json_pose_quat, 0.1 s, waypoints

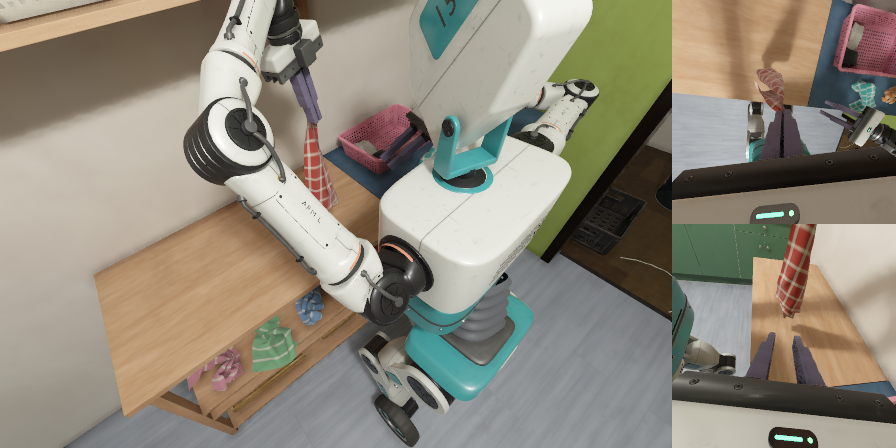R 351 -130 224, 26 80 -55, 96 -28 4, 30. L 400 73 437, -1 -19 -98, 24 -96 18, 2. Base. Camera -118 419 773, 54 -38 -75, -66 -75 -9
{"right": {"position": [0.351, -0.130, 0.224], "rotation": [0.270, -0.699, -0.534, -0.392], "gripper": 0.030}, "left": {"position": [0.400, 0.073, 0.437], "rotation": [0.093, 0.989, 0.117, -0.018], "gripper": 0.002}, "base": [0.000, 0.000, 0.000]}

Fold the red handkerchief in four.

{"right": {"position": [0.349, -0.129, 0.217], "rotation": [0.284, -0.691, -0.519, -0.415]}, "left": {"position": [0.400, 0.069, 0.437], "rotation": [0.098, 0.975, 0.196, -0.032], "gripper": 0.005}}
